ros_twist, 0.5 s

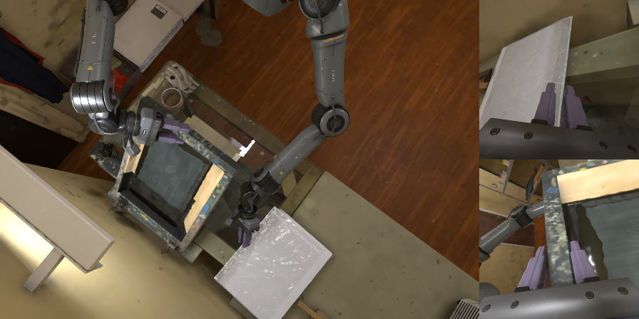R 532 141 1113, -47 74 -47, 71 0 -71, 36. L 687 491 804, 70 43 -57, -6 -76 -64, 16. Base. Camera 603 404 1967, -13 -10 -99, -61 80 0

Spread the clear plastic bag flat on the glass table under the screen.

right_twist: {linear: {x: 0.000, y: 0.000, z: 0.000}, angular: {x: 0.00, y: 0.00, z: 0.00}}
right_gripper: {position: 0.000}
left_twist: {linear: {x: -0.001, y: 0.000, z: 0.000}, angular: {x: 0.00, y: 0.00, z: 0.00}}
left_gripper: {position: 0.000}
cmd_vel: {linear: {x: 0.000, y: 0.000}, angular: {z: 0.000}}
